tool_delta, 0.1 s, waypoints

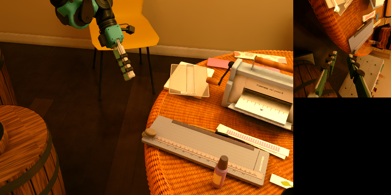R -44 557 853, 41 72 -55, 29 -68 -68, 33. Camera 668, 2 61 79, 100 -3 0

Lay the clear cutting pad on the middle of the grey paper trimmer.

R554448493481510488500
